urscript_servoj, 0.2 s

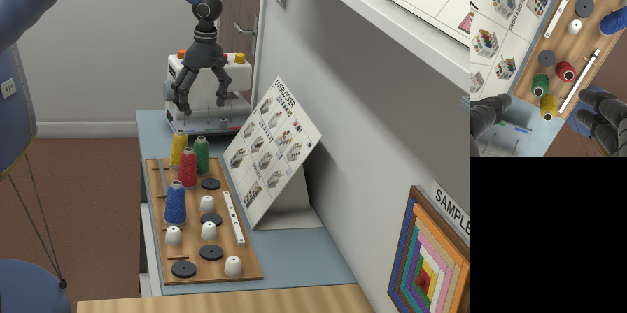R joints 139 26 -122 108 -68 39 -50, 696 -100 236, 0 1 -100, -79 -61 0, 91, tips 0 -63 177, 15 51 178, -15 51 178. Torso joints 470. Base. Camera 785 -1751 905, 1 90 -45, 100 3 8
servoj([2.4228, 0.4453, -2.1283, 1.8906, -1.1947, 0.6729, -0.8651])
rq_move(103)
set_thumb([0.000, -0.063, 0.177])
set_index([0.015, 0.051, 0.178])
set_middle([-0.015, 0.051, 0.178])
set_torso([0.470])
set_base([0.000, 0.000, 0.0000])

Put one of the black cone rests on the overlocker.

servoj([2.4254, 0.5047, -2.1821, 1.9019, -1.2095, 0.6404, -0.9060])
rq_move(135)
set_thumb([0.000, -0.053, 0.177])
set_index([0.015, 0.039, 0.167])
set_middle([-0.015, 0.039, 0.167])
set_base([0.000, 0.000, -0.0001])
